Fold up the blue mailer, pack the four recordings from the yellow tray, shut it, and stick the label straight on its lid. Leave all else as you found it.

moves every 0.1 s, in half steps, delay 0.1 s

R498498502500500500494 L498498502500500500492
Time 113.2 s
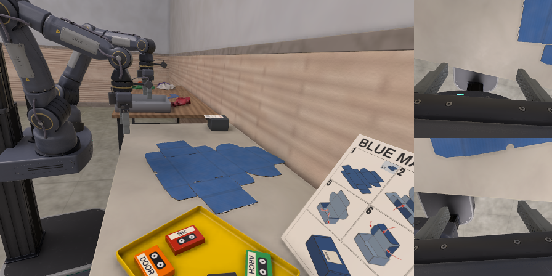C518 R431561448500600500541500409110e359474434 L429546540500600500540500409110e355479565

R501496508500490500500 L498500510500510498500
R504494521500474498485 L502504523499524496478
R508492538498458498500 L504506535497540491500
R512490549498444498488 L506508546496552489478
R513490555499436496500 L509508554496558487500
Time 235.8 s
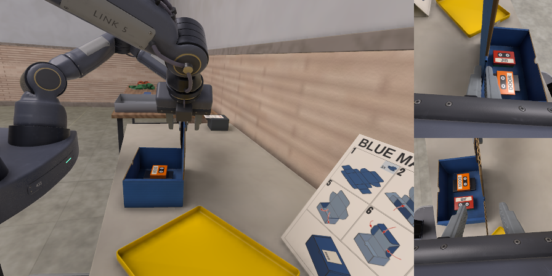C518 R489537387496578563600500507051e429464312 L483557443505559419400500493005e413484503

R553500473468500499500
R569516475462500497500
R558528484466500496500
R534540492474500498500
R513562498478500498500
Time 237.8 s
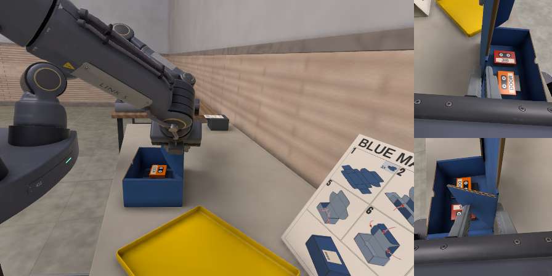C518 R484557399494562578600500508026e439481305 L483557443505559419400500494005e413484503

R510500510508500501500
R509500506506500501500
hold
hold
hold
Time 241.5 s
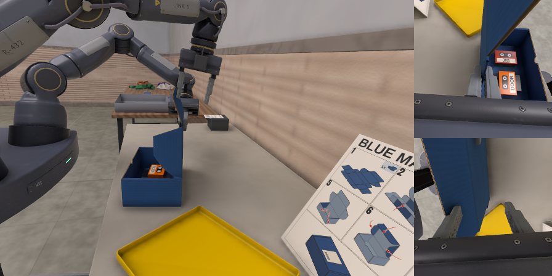C518 R489529418483598498598517508069e440474366 L482557443505559419400501495005e413484503

R464552498503500507500
R476554500
R488554500502502502500
R492548501501502506478
R486536500499502516500
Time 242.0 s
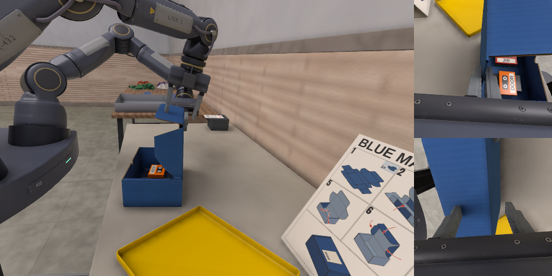C518 R482541418478597498597522508069e441474363 L483557443505559419400500494005e413484503

R484524497499500518500
R490512496
hold
hold
hold
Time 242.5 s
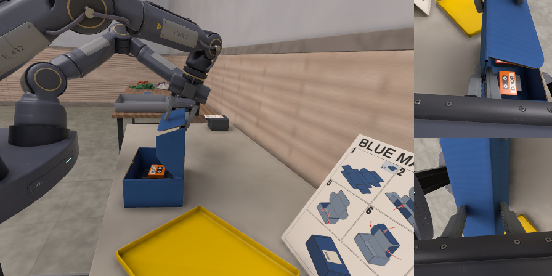C518 R480545418469595497595531508048e444477364 L483557443505559419400500493005e413484503

hold
hold
R483506495501502496500 L489498496500498486500
R465512494501502492503 L476498496503498470500
R448522493501500484500 L464500496504498456500
R442530494502500476504 L460506495503498446500
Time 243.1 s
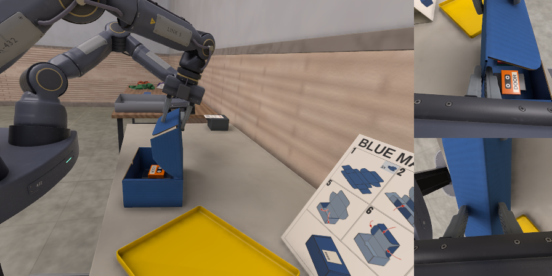C518 R475547417475597498597525507048e440471361 L479558443516558420402519493005e405481506

R440540494503500470500 L458512495504498440500
R444544492503500468500 L458516495503500438500
R450550493503500468500 L460522495502500441500
R459550493503500470494 L464522496503500446500e418614563
R470542495503500472500 L474518496501500458500e428614551
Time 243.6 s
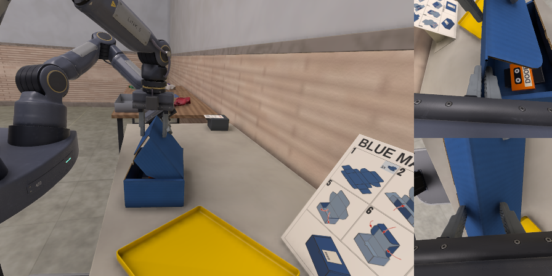C518 R461558417503600500600497508053e428458357 L469563442546544423426567495005e384497521

R480530497502500478493 L482510497499500471500e450592530
R489516496502500488504 L492502497498502486500e475552514
hold
R494506497500500502490 L500496498
hold
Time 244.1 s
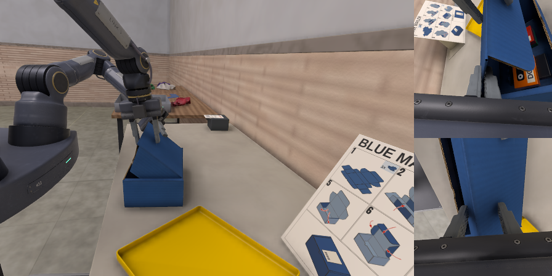C518 R459561416515599502599485508047e423456359 L467565442551539423436577497005e377509525

hold
R496504497500500502509
hold
hold
R498498498500500500500 L498498498500500500500
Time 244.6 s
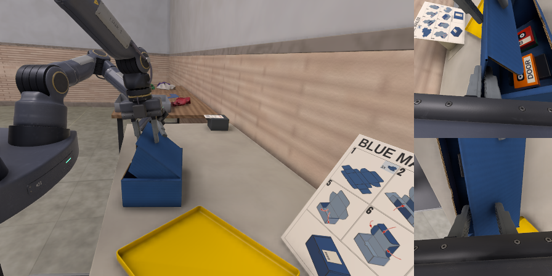C518 R459561416515599502599485508047e423456359 L467565442550539423436577497005e378509525

hold
hold
hold
hold
R492522497501502482500 L489510494499500482500e470568511
R483542493501502468500 L483520493498500463500e440628516
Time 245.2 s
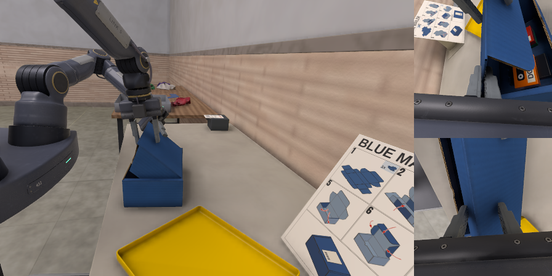C518 R459561416516599502598484508047e422455361 L467565442550539423436577497005e376512526

R479544494503500468500 L481522495499498459500e432644505
R487536496502500476500 L487518496500500467500e444622492
R490528496503500484500 L491514494498500473500
R494522497501500492500 L495508495497500481500
L497502495
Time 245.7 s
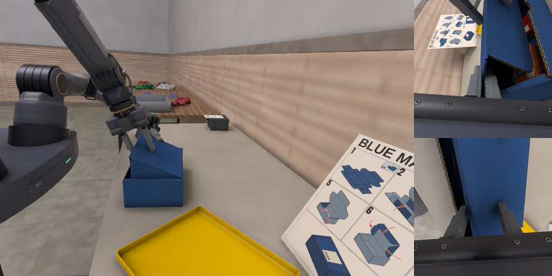C518 R456570416539592503592461507047e411453372 L463570441560523424463593499005e363539525

L497498495496500497500
R498504498
hold
R498504498
R498498498500500500500
hold
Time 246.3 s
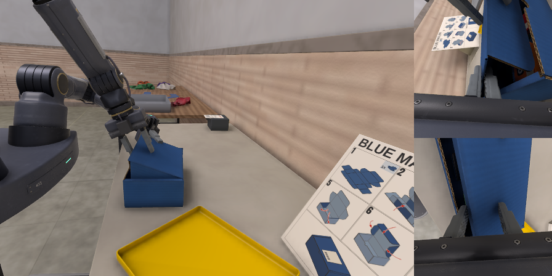C518 R456571416540592503592460507048e411453373 L463571441561522424465594499005e362540525

hold
hold
R498498498
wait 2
L498498498
R498500498500500500505 L498498498496500499510
R498502498500500502500
R498506498499502508510
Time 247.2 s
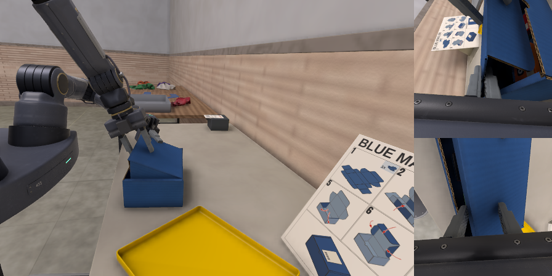C518 R456570415539592503592461507047e411453372 L463571441560522423464593499005e363540525

R498506500500502512500 L491494507
R498502500500500512500 L480488519498500502515e466504494
R498500498501500508500 L472480534497500506500e448498493
R498502498 L464474545497500508500e437494489
L466472547499500508500e437496487
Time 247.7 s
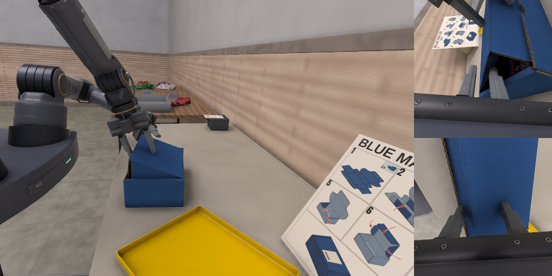C518 R455571416532595503594468507058e416454369 L458567448560523423461592497020e353539524

R498502498 L474474546499498508500e449490489
L493472541499492506500e468482495
R498500498500500500506 L512468539499486504506e484474499
R494504497500500502500 L530464536500480500500e499468504
R490512496499500504513 L545462536500476500500e511464508
